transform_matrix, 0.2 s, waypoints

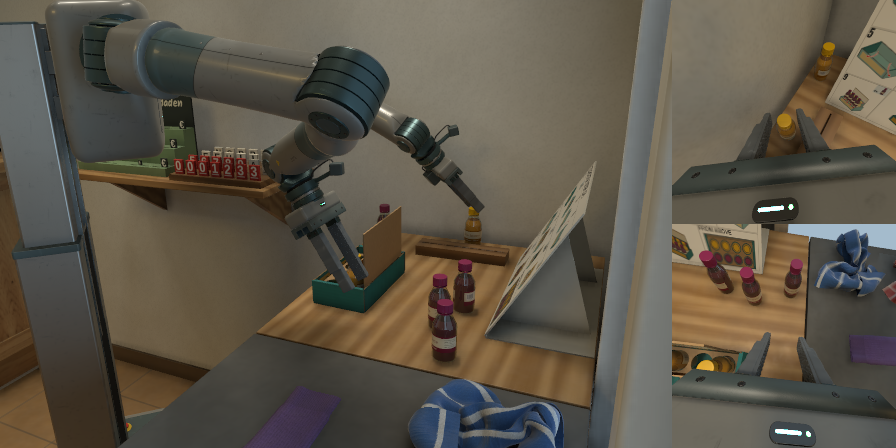R 435 -357 119, 37 -39 -85, -72 -69 0, 50. L 888 -36 123, 66 -7 -75, -10 -99 0, 46. Base. Camera 108 -1287 561, 29 90 -32, 95 -31 -4
right matrix: 0.584 -0.724 0.366 0.435 -0.612 -0.689 -0.387 -0.357 0.533 0.002 -0.846 0.119; gripper: 0.050
left matrix: 0.741 -0.105 0.663 0.888 -0.076 -0.994 -0.072 -0.036 0.667 0.003 -0.745 0.123; gripper: 0.046
base: 0.000 0.000 0.000

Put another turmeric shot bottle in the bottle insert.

right matrix: 0.584 -0.724 0.366 0.436 -0.612 -0.690 -0.387 -0.357 0.533 0.002 -0.846 0.118
left matrix: 0.740 -0.105 0.665 0.888 -0.076 -0.994 -0.072 -0.036 0.669 0.003 -0.744 0.104
